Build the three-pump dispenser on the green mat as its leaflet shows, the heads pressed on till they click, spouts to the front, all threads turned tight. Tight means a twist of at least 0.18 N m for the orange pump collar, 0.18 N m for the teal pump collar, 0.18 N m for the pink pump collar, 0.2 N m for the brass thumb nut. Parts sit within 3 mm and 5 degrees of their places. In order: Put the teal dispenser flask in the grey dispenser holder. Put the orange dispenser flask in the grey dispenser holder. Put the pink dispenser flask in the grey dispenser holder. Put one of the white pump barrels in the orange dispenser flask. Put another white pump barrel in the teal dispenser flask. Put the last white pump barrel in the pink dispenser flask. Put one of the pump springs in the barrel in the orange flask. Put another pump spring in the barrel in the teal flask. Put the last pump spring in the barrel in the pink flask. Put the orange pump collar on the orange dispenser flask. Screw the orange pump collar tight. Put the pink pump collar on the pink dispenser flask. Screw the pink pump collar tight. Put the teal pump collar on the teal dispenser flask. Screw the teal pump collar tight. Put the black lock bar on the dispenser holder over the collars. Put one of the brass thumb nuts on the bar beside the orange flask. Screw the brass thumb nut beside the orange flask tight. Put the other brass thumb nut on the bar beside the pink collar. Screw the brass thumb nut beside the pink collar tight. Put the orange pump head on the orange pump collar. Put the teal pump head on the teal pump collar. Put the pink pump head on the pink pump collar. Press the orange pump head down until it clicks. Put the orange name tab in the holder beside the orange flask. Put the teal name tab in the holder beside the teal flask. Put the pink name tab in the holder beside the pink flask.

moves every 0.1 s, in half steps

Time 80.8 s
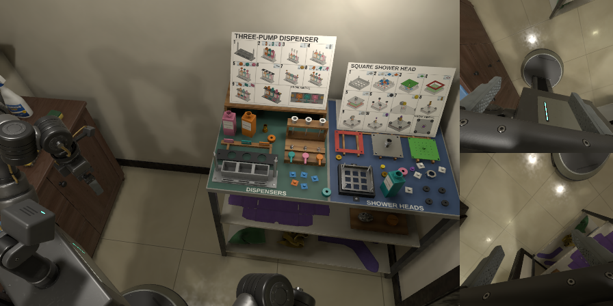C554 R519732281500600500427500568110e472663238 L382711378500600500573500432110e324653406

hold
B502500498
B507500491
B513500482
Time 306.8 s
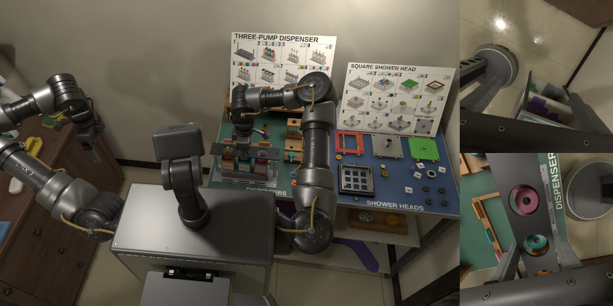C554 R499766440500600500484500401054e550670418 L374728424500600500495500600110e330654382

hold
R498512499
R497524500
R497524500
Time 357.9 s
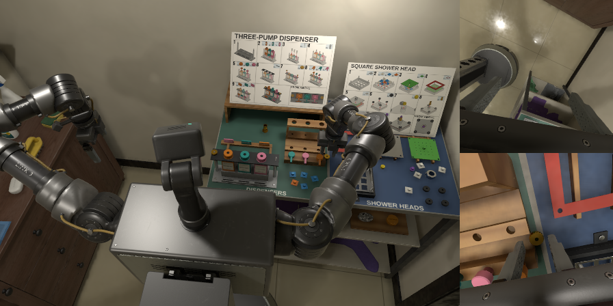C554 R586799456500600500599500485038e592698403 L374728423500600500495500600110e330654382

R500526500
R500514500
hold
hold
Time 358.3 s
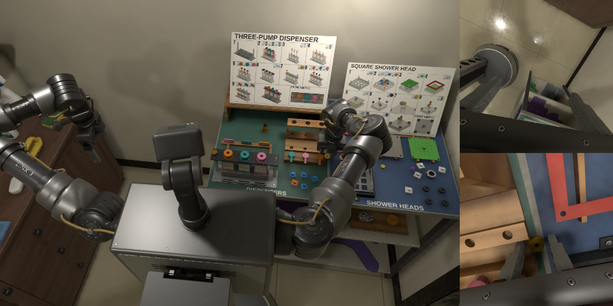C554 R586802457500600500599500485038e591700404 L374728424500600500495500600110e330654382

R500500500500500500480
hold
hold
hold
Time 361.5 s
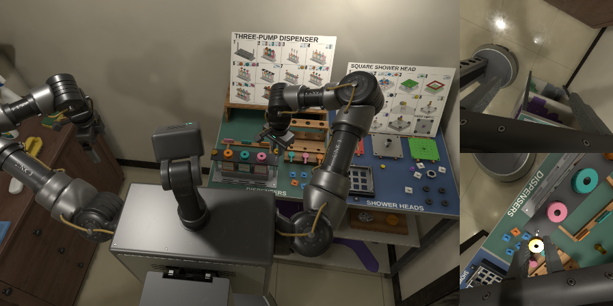C554 R528760435500600500429500571023e575661407 L374728424500600500495500600110e330654382

hold
hold
hold
R500516500
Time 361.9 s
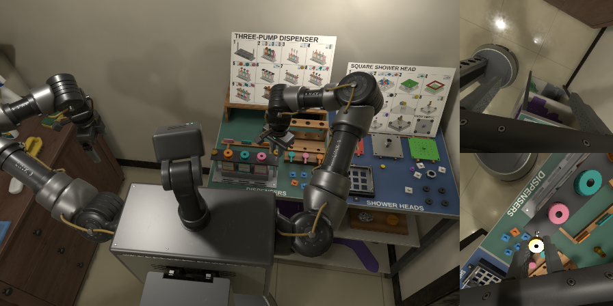C554 R528761434500600500428500569023e575662407 L374728423500600500495500600110e330654382

R502532501
R502534501
R502524501
R500512500
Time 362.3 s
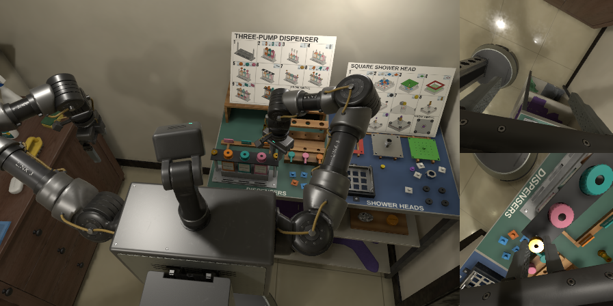C554 R528768435500600500428500569023e574666409 L374728424500600500495500600110e330654382

hold
hold
hold
R500508500
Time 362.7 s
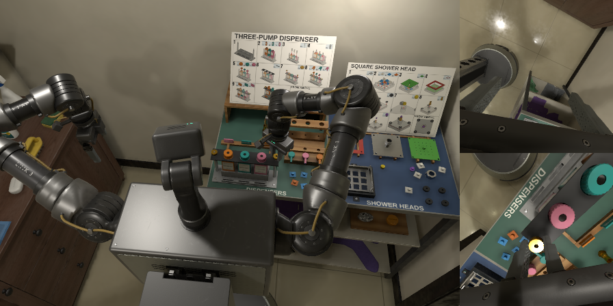C554 R528768435500600500428500569023e574667409 L374728424500600500495500600110e330654382

R500514500500506500500
R500512500500534500500
R499504502500568500500
R500500500502596501500e508510499
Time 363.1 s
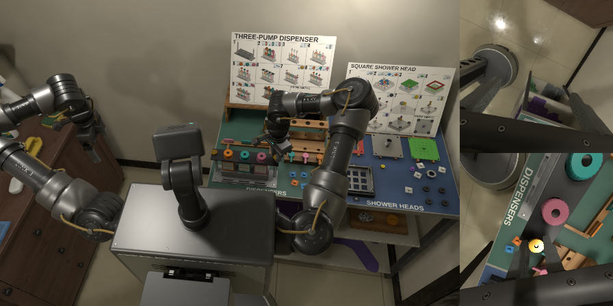C554 R528770435500600500456500590023e574669410 L374728423500600500495500600110e330654382

R500500500502612501500
R500500500500618500500
R502500501500620500500
R502500501502620501500e507514500
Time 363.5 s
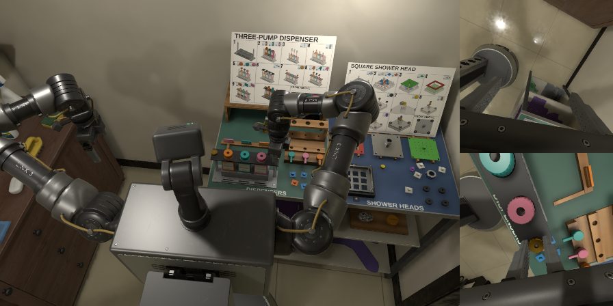C554 R528770435500600500541500591022e576673410 L374728424500600500495500600110e330654382

R502500501502620501500
R502500501500620500500
R502500501500620500500
R502500501500622500500e508512499
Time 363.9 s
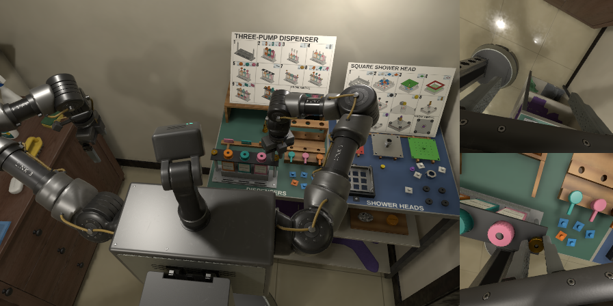C554 R528770435500600500597500525022e578676410 L374728423500600500495500600110e330654382

R503500500500620500500
R503500500500620500500e501496498
R503500500500620500500e498490499
R503500500500620500500
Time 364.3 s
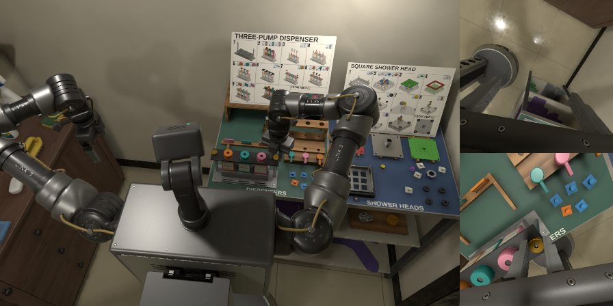C554 R528770435500600500580500440022e578677410 L374728423500600500495500600110e330654382

R503500500500618500500e506508499
R501498498500622500500e498492499
R501498498500620500500e498490499
R501498498500622500500
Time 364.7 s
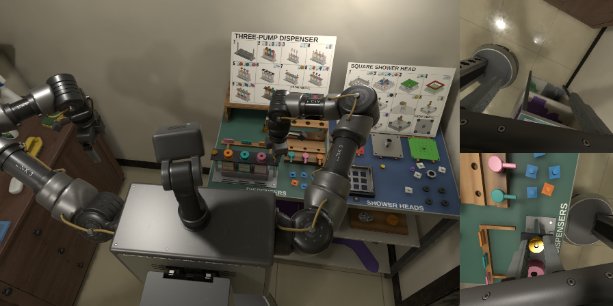C554 R529770435500600500504500400022e578677410 L374728424500600500495500600110e330654382

R501498498500620500500e503504500
R501498498500622500500e498490499
R501498498500620500500
R500498497500620500500e503502500
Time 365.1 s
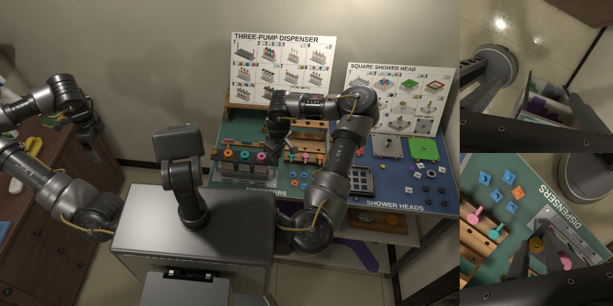C554 R528770435500600500424500435022e579677410 L374728424500600500495500600110e330654382

R500498497500616500500
R500498497500592500500
R500498497500562500500
R501498498500532500500
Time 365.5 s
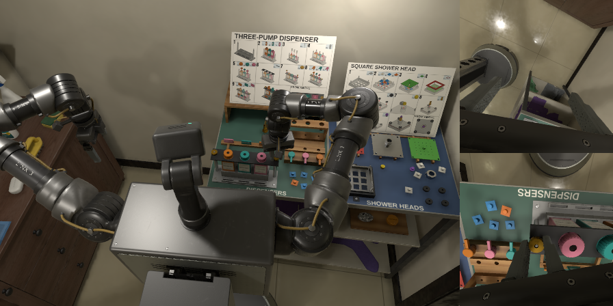C554 R528770435500600500401500489022e579679410 L374728424500600500495500600110e330654382

R501498498500512500500
hold
hold
R501498498500500500511
hold
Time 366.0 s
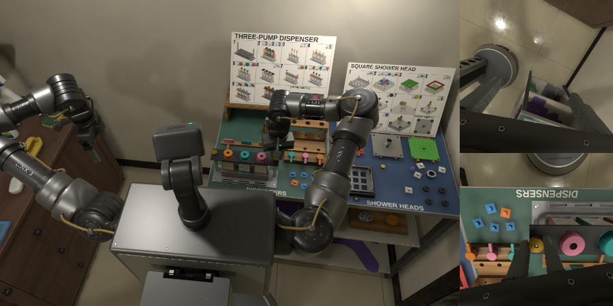C554 R528770435500600500400500492022e579679410 L374728424500600500495500600110e330654382

hold
hold
R498500499500494500500
R500500500500462500500
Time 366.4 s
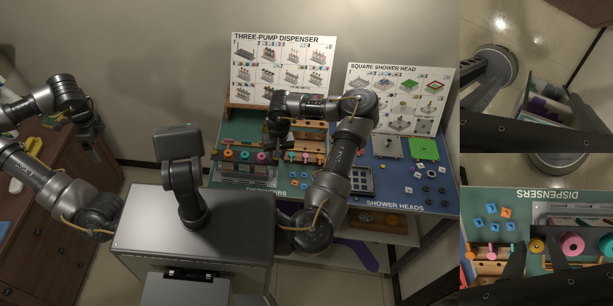C554 R528770434500600500401500487033e579679410 L374728423500600500495500600110e330654382

R500500500500426500500e496486499
R500500500500400500500
R500500500500388500500
R500500500500382500500e493484500
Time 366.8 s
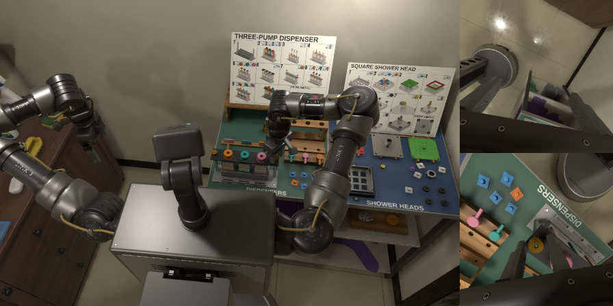C554 R528770435500600500437500422033e579677410 L374728423500600500495500600110e330654382

R502500501500380500500
R502500501500380500500
R500500500500380500500e493484500
R499500502500382500500
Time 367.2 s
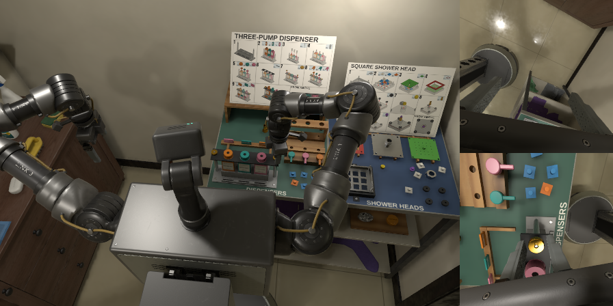C554 R529770435500600500521500402033e577673409 L374728424500600500495500600110e330654382

R500500500500382500500
R500500500500378500500e490482500
R500500500500378500500
R500500500500380500500
